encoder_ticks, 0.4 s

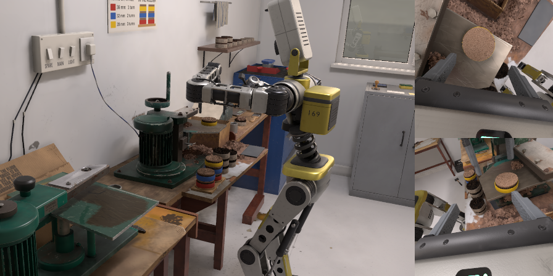R joints 20 54 -7 106 122 -82 118, 392 -198 1033, 1 93 -37, 100 -1 0, 100. L joints 91 15 -82 94 89 -84 11, 437 -42 1021, 9 -24 -97, -92 -38 1, 100. Torso joints 418. Base. Camera -474 1751 1518, 44 -85 -30, -88 -47 5
2274,2660,1963,3253,3433,1114,3395,100,3088,2224,1114,3114,3066,1095,2174,100,418,0,0,2048

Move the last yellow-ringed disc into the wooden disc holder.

2212,2720,2029,3292,3452,1120,3406,100,3095,2167,1110,3048,3046,1099,2220,100,418,0,0,2048
